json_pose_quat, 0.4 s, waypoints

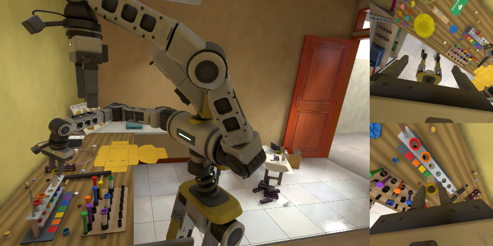R 509 -379 221, 15 -18 -97, 65 -73 23, 30. L 440 78 611, 0 0 -100, 0 -100 0, 110. Base. Camera 517 573 693, -55 -79 -27, -83 56 7
{"right": {"position": [0.509, -0.379, 0.221], "rotation": [0.109, 0.929, 0.352, 0.037], "gripper": 0.030}, "left": {"position": [0.440, 0.078, 0.611], "rotation": [0.000, 1.000, 0.001, 0.001], "gripper": 0.110}, "base": [0.000, 0.000, 0.000]}

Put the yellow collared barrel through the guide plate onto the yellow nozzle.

{"right": {"position": [0.541, -0.377, 0.187], "rotation": [0.126, 0.920, 0.368, 0.045], "gripper": 0.019}}
